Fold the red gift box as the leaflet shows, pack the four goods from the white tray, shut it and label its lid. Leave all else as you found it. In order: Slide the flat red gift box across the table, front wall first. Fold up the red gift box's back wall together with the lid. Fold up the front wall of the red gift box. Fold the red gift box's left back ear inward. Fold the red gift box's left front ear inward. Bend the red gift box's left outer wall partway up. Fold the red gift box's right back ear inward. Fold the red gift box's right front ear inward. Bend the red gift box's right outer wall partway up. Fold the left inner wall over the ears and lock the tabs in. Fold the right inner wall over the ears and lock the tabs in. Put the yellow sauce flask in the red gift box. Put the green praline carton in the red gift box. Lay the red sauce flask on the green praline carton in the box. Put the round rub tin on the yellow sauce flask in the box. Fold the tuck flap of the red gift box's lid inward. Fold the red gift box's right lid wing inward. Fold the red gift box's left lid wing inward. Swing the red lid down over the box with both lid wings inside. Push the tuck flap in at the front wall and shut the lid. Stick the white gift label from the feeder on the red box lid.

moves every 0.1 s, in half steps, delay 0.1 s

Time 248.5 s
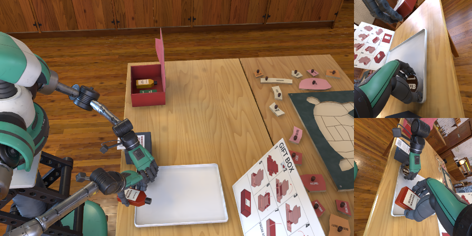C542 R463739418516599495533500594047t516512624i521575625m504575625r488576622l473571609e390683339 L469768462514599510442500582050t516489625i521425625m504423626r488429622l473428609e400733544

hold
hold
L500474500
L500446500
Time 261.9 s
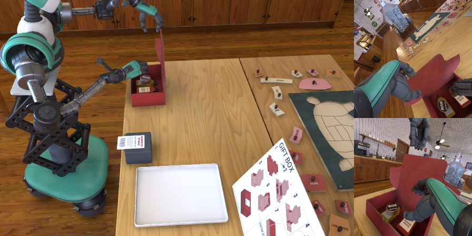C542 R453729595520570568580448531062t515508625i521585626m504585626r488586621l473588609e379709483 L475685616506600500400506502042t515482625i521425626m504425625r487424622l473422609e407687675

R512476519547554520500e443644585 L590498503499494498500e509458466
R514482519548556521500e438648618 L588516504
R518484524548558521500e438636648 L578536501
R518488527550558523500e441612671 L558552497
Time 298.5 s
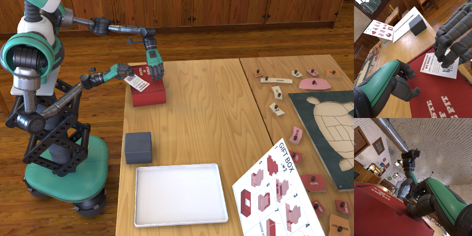C542 R442742604587547515546412508022t515528624i521565625m504565625r488566621l472568610e337752527 L472744610504600501474500596034t515477624i520428625m504428625r488427621l473425609e399712679

R480496483502504499500 L491482554
R484496479500504500500 L490488560
R489498476498506501500 L489492563t500501501
R494498475500506500500 L489492563
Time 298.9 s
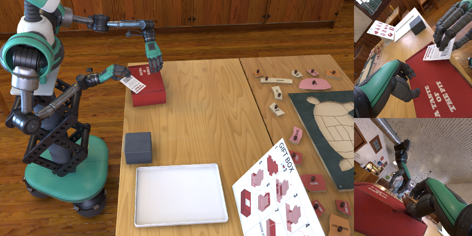C542 R439742600588547513546411507022t515528624i521565625m504565625r488566621l472568610e334751524 L470741620504600501473500596035t515478624i520428625m504428626r488427621l473425609e396711685

R495498474500506500500 L491490562
R496496475500506500500t500501500 L491490559
R498498477500506500500 L495494536
R500498480
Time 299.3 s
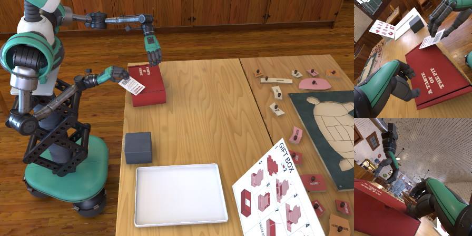C542 R438741594588547509546412505022t515528624i521565625m504565625r488566621l472568610e331749521 L468739633504600501473500596036t515479625i520428625m504428626r488427621l473425609e391711693

R500498480500504500500
R501498482500504500500
R500498490
R500498497500502500500 L498500501
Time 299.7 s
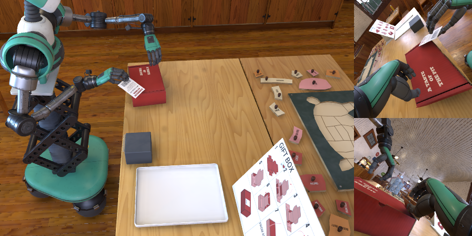C542 R438741591588547507547412504021t515529624i521565625m504565625r488566621l472568610e330749520 L468739633504600501474500596036t515479625i520428625m504428626r488427621l473425609e391711693

R500500500
hold
hold
hold
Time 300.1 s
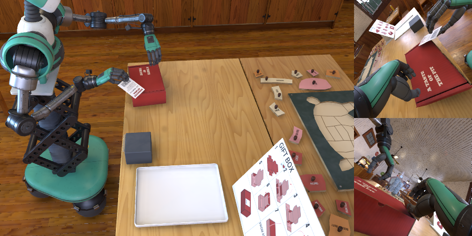C542 R438741591588547506547412503021t515529624i521565625m504565625r488566621l472568610e330749520 L468740633504600501473500596036t515479625i520428625m504428626r488427621l473425609e391711693

R497500500
Rt500499500
hold
hold
hold
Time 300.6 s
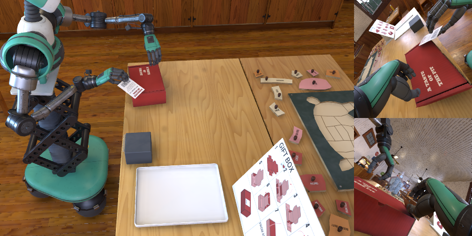C542 R438741591588547506547412503022t515528624i521565625m504565625r488566621l472568610e330749520 L468740633504600501473500596036t515479625i520428625m504428626r488427621l473425609e391711693

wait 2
Rl500498500
Ri500496500m500496500r500496500l500494500
R501500502
Ri500496500m500495500r500496500l500494499
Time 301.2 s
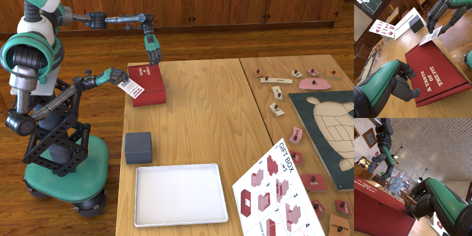C542 R438741591588547506547412503019t515528624i521562625m504562625r488563621l472563610e330749520 L468740633504600501473500596036t515479625i520428625m504428626r488427621l473425609e391711693

R500500503i500496500m500495500r500496500l500494500
R500502503i500496500m500495500r500496500l500494500
Ri500495500m500495500r500496500l500495500
R501500502i500495500m500495500r500496500l500496500
